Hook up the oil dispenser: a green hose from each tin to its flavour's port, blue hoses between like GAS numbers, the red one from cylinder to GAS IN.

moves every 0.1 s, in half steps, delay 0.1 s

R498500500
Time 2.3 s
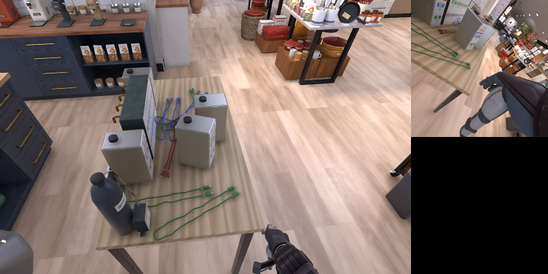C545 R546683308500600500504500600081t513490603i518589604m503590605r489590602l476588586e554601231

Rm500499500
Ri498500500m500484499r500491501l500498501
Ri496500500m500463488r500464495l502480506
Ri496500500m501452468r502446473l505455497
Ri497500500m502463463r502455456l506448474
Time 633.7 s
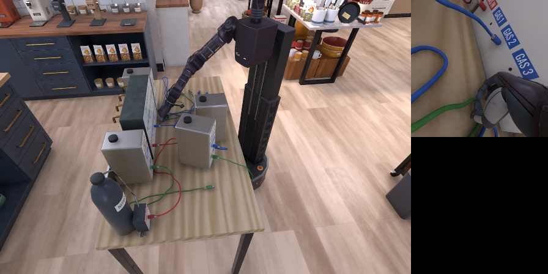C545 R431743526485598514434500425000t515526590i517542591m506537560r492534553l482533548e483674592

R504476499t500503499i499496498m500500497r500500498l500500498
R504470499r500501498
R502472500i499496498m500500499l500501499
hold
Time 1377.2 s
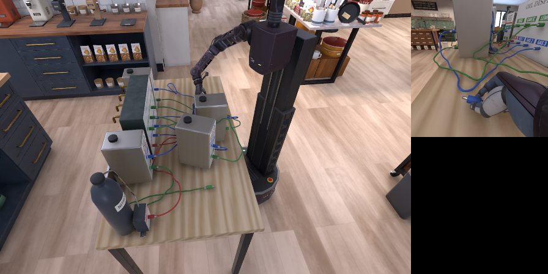C545 R501735577558578476464498407002t514529604i513551606m505537556r492534551l482533546e526659628

R502470498t500515495i503481493r500500498
Rt500514495i503483493m500500498l500501498
Ri503483494m500501498r499501499
R500500498i503484494l500501499
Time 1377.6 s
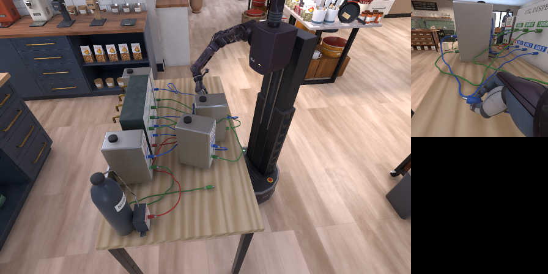C545 R501730577558578476464498407004t514527604i513550606m506537554r492534548l482534544e526653631

hold
hold
Rt501515495r500501499
hold
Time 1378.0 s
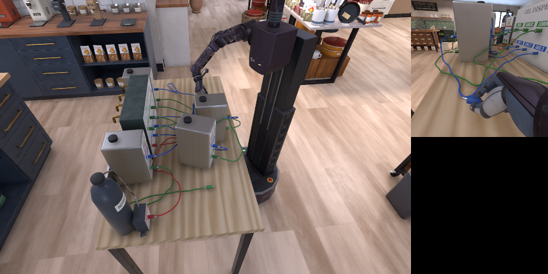C545 R501730577558578476464498407004t514528604i514551606m506538552r491535548l482535543e526653631

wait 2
R497498496502504502500
R493496493506510501500
R488494490512516500500
R485492487515520501500
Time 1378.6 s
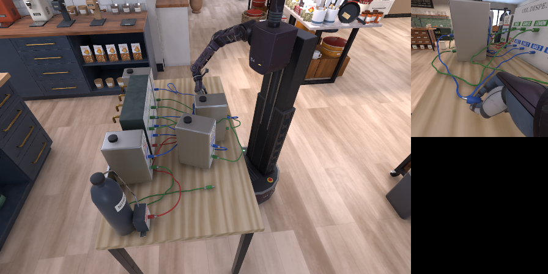C545 R499730577557579475460500408004t514528604i514550606m506538552r491535547l482535543e525652631

R481488485518526501500
R476486482522530500500
R470484479524536499500
R463484477524542499500
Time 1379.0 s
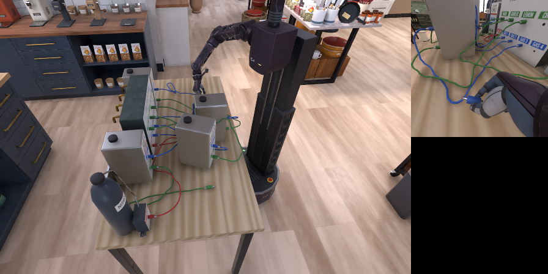C545 R495728574553582476444513418004t514528604i514550606m506538552r491535547l482535543e524647633

R456482474520546498500
R452480473515548495500t502518493i503481492r500501500
R448480471511552494500t503521492i504478491
R444480472507554495500t502518493i502481492
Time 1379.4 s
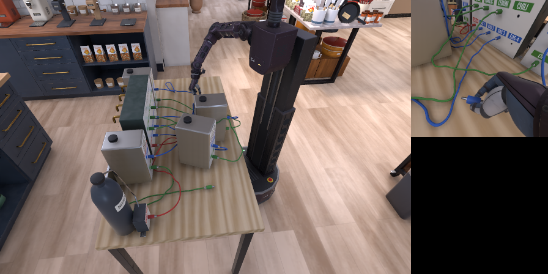C545 R486724569546584472421524443004t514528604i515550606m506538552r491536547l482535543e519641633

R439480471503556495500t503521492i502478491
R435478470499558496500t503524489i505476489
R435482470499562494500t503527488i505473487
R439486469496562491500t503529486i506471485
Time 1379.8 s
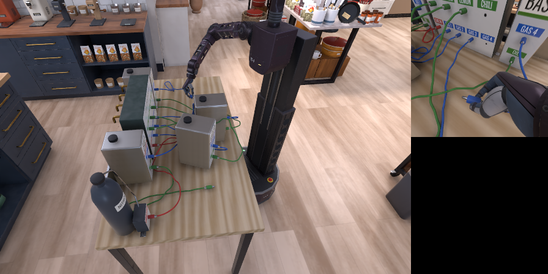C545 R473720563535583457407528477003t515528604i513550606m506538552r492536547l482535543e516641631

R445490466495566487500t503530485i507469483e491538475
R450492465493566485500
R458498463491566483500
R467502464486566482500
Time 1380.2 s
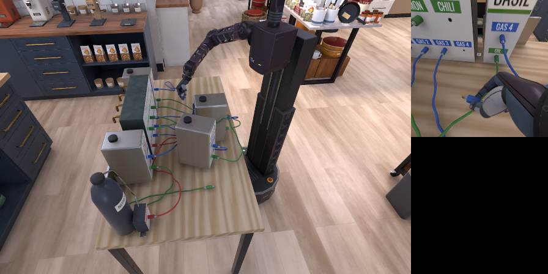C545 R461718556520578441409537518003t515529604i513550606m506538552r492536547l482535543e515649626

R472506463484566483500
R478510461480566481500
R482512459478566482500
R482514461476566482500
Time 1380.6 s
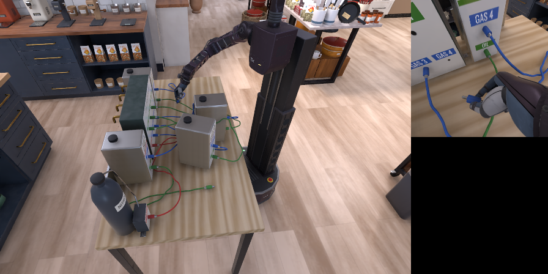C545 R454719548499569427431553550003t515529604i513550606m506538552r492536547l482535543e515660618

R478514461474564483500
R473514464473562485500
R463514466473560485500
R457514469475558484500t502530486i507467482e494532436
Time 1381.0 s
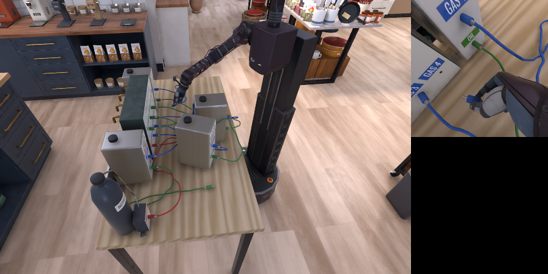C545 R448722540473556422465570562003t515529604i513550606m506538552r492536547l482535543e517671607

R454512472477550486500e486522439
R451508479481542487500
R454506484484532489500
R457504488488526490500
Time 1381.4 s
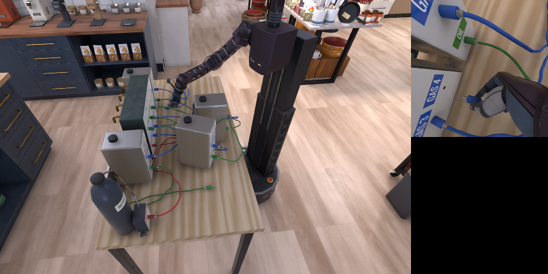C545 R438724536453548426493581558003t515529604i513550606m506538552r492536547l482535543e515677595

R466504490491518494500
R474502493495512497500
R483500497498506498500t501528487i506469484
R490496500t500520492i504477490r500500499
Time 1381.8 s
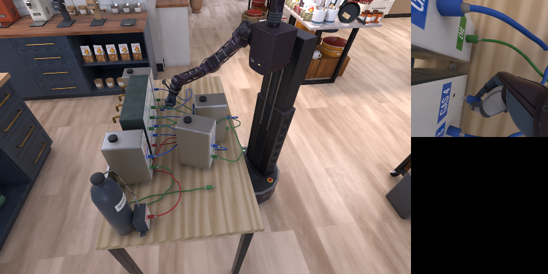C545 R430725534446546429503585553003t515528604i513550606m506538552r492536547l482535543e511676587

Rt499515495i503481493
R500498498t500515495
hold
hold
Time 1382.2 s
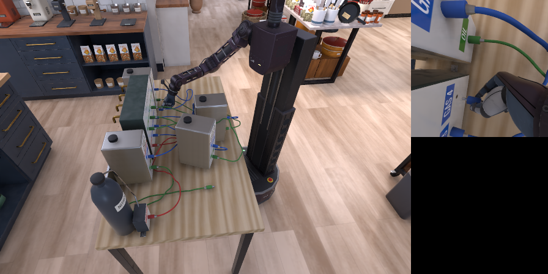C545 R429725534446546429503585553004t513527605i513550606m506538552r492536547l482535543e510676586

hold
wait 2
R504498501
hold
hold
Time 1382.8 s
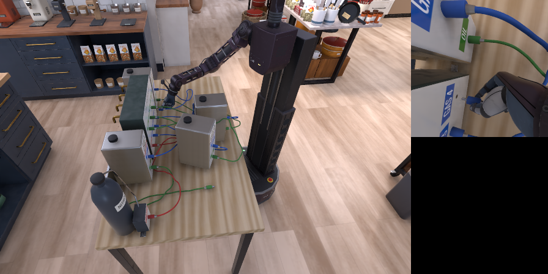C545 R429725534446546429503585553004t513527605i513550606m506538552r492536547l482535543e510676586

hold
R497500496500502500500
R493500495500504502500
R491500496500506502500
R493500497500506502500
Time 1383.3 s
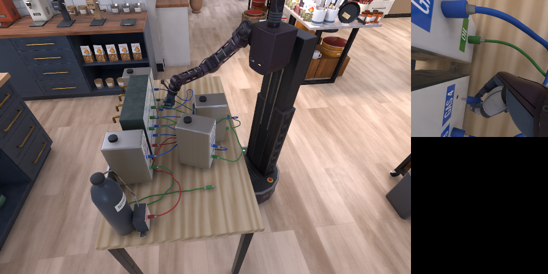C545 R429725534445546430504585553004t513527605i513550606m506538552r492536547l482535543e510676585

hold
R500498498
hold
hold
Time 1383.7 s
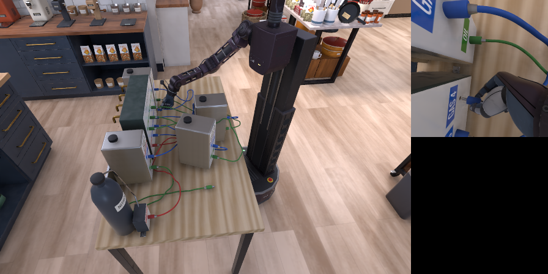C545 R427725534443546432504585553004t513527605i513550606m506538552r492536547l482535543e509676584

hold
R500500500
R498500498
R494500499
R491498498
hold
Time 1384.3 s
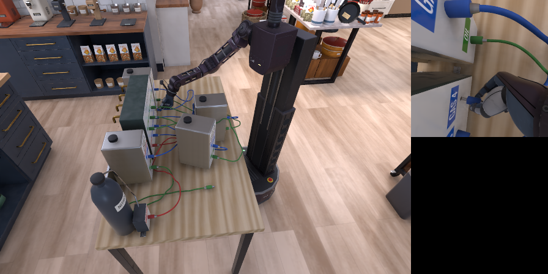C545 R426725534443546432504585553004t513527605i513550606m506538552r492536547l482535543e509675583

hold
hold
R498498498
R493498497
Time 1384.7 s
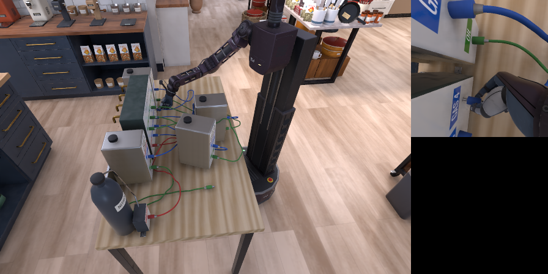C545 R425725534443546432504585553004t512527605i513550606m506538552r492536547l482535543e508675582

R491498496t502518494i503480492
R489498496t503521492i504477490
Rt504523491i503474488
Rt506525489i500471485
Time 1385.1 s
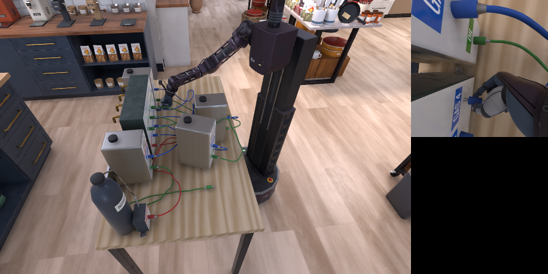C545 R424725534443546432505585553002t510529604i519550607m506538552r492536547l482535543e507675581

Rt507527487i503468483
Rt509530486i506466481
hold
R499496494
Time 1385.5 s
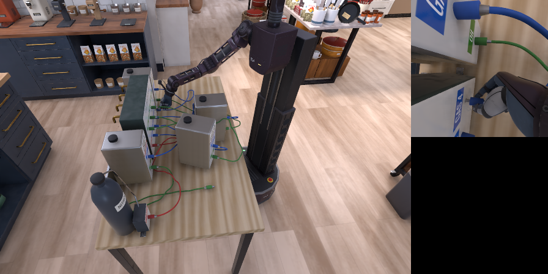C545 R424725534443546432505585553002t507529604i514550607m506538552r492536547l482535543e507674581

R499492494t509530485
R497490494
R493492493
R488494492
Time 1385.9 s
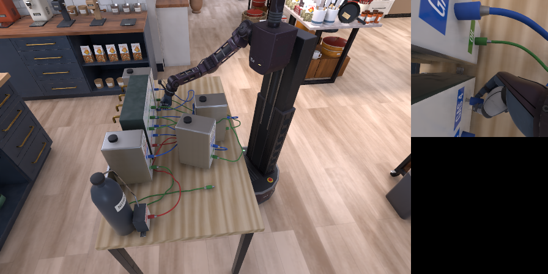C545 R424725534443546432505585553002t507530604i513550607m506538552r492536547l482535543e507674581

R486494492
R486494492
Rt508528486i507465480
hold
